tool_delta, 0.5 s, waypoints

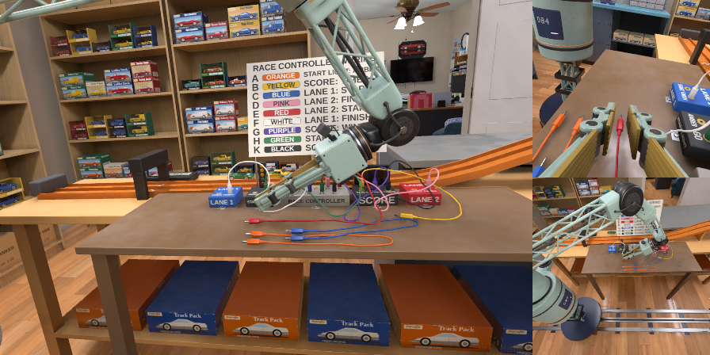R -17 240 722, -87 48 5, 5 0 100, 20. Base. Camera 303, -2 25 97, 100 7 0

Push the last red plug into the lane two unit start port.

R475502530498502500499 B500500500
